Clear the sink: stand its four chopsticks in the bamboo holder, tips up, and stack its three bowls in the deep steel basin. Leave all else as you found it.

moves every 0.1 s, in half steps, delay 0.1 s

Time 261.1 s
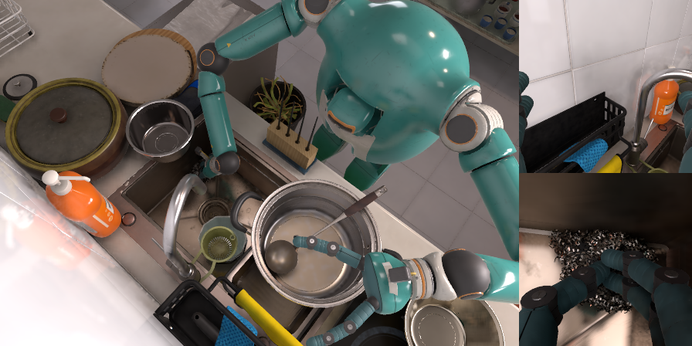C565 R462795389459585534552491585000t500495645i512505646m488504646e475706432 L527644267401506489490503599126t500575645i512426647m488426647e649679282

R500500500t500505498i500497499m500496499
hold
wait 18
R500502500
R500504500
R502504499
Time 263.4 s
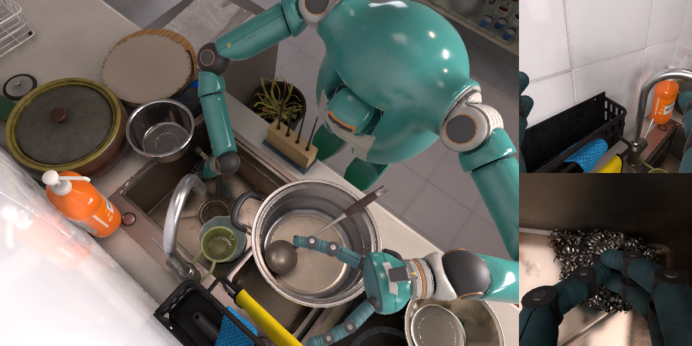C565 R462795389459585534552491585000t500496645i512504646m488504646e475706432 L527644267401506489490503599126t500575645i512426647m488426647e649679282

R506502495
R512502489
R517502484
R523502480
R524502478
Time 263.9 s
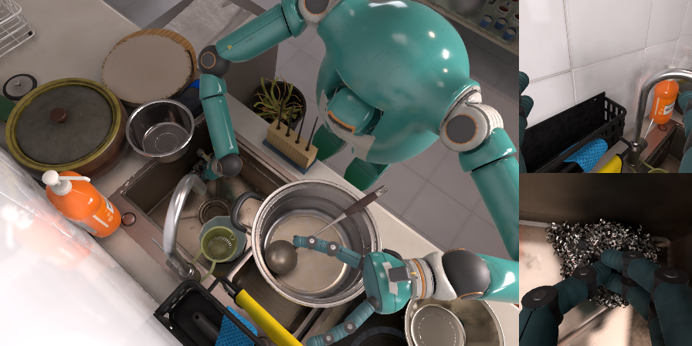C565 R465795387459585534552491585000t500496645i512504646m488503646e476708430 L527644267401506489489503599126t500575645i512426647m488426647e649679282

R526502477
R524502476
R521500479
R517500484i500496498
R512502489
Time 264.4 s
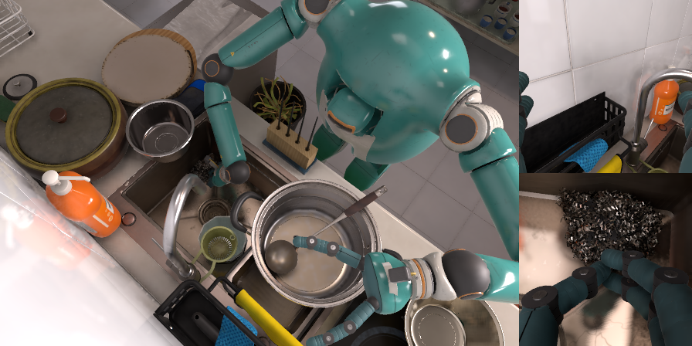C565 R471796381459585534552491585000t500496645i512504646m488504646e479710424 L527644267401506489489503599126t500575645i512426647m488426647e649679282

R506502494t500501499i500499499m500499499
R503502497i500499500
Rt500502499
Rt500503499m500498499
Ri500498499
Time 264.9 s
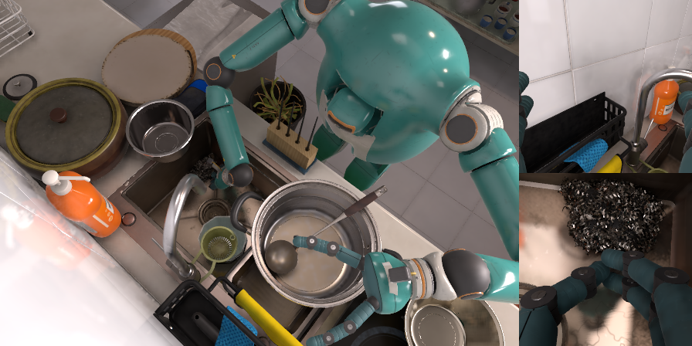C565 R472796380459585534552491585000t500495645i512504646m488504646e479710423 L527644267401506489490503599126t500575645i512426647m488426647e649679282

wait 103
Rt500500499i500500499m500499500
Rt500494500i500506500m500506500
Rt500495500i500504500m500505500
R500500500498502499500t500488501i500511501m500512500
Rt500495501i500504501m500505501
R502500501501502498500t500490500i500510500m500510500
Rt500497500i500504500m500504500
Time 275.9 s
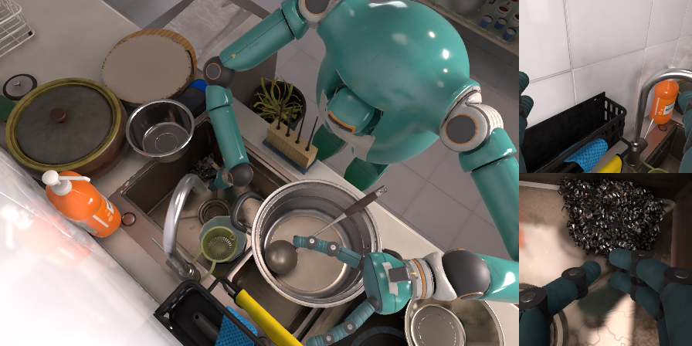C565 R472796380460585534553492585010t500486646i512513647m488513647e479710424 L527644267401506489490503599126t500575645i512426647m488426647e649679282

R500500500500502500500t500491500i500509500m500509500
Rt500497500i500504500m500503500
R500500500498502499500t500492500i500508500m500508500
Rt500497500i500503500m500503500
R500500500500502500500t500492500i500508500m500508500
